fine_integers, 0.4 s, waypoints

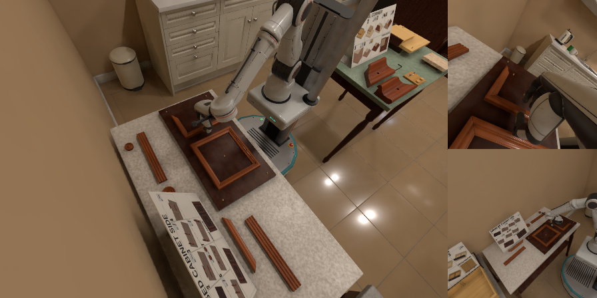R 540 -56 48, 2 -1 -100, -23 -97 0, 14, tips 25 42 155, 24 92 156, 9 61 105, -14 57 94, -30 56 84. Base. Camera 907 449 873, -38 -35 -86, -76 64 7
54001,-5650,4799,31138,-3554,335,1381,2456,4170,15452,2433,9230,15637,867,6131,10484,-1400,5719,9420,-3013,5559,8416,0,0,0

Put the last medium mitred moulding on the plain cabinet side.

54101,-5334,6071,31207,-3297,1221,2162,2357,3370,15452,2333,9930,15637,856,6157,10526,-1408,5770,9365,-3050,5566,8387,2,1,0
